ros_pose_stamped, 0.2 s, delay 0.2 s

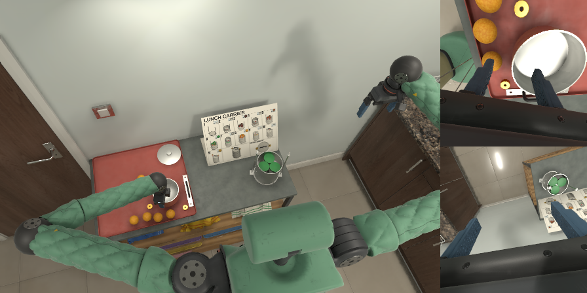R 473 -510 694, 0 0 -100, 0 100 0, 110. L 537 327 116, 0 0 -100, 96 -26 0, 60. Base. Camera -71 227 1611, 49 -14 -86, -23 -97 3
right_pose: {position: {x: 0.4732, y: -0.5096, z: 0.6941}, orientation: {x: 0.000, y: 1.000, z: 0.001, w: 0.001}}
right_gripper: {position: 0.1100}
left_pose: {position: {x: 0.5374, y: 0.3271, z: 0.1157}, orientation: {x: 0.795, y: 0.606, z: -0.001, w: 0.000}}
left_gripper: {position: 0.0598}
base: {forward: 0.0000, left: 0.0000, turn_left: 0.000}

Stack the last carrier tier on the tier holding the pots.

right_pose: {position: {x: 0.4730, y: -0.5100, z: 0.6944}, orientation: {x: 0.000, y: 1.000, z: 0.001, w: 0.001}}
left_pose: {position: {x: 0.5368, y: 0.3266, z: 0.1101}, orientation: {x: 0.795, y: 0.607, z: -0.001, w: 0.000}}
